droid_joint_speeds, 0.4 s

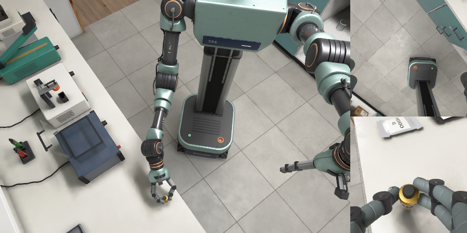R joints 26 2 65 -150 47 -128, 726 -174 45, 71 34 -62, 43 -90 0, 16, tips 0 -18 145, 12 14 146, -12 17 147. L joints 111 0 4 0 -116 90, 660 238 503, -1 0 -100, 0 -100 0, 126, tips 0 75 145, 12 -74 147, -12 -74 147. Torso joints 837. Camera 885 -102 1213, -42 -7 -90, -16 99 0

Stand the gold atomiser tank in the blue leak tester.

[0.00, 0.00, 0.27, -0.10, 0.23, 0.17, 1.00, 0.000, 0.000, 0.000, 0.000, 0.000, 0.000, 0.000, 0.000, -0.002, -0.02, 0.00, 0.03, 0.00, -0.01, 0.00, 0.00, 0.000, 0.000, 0.000, 0.000, 0.000, 0.000, 0.000, 0.000, 0.000, 0.000]
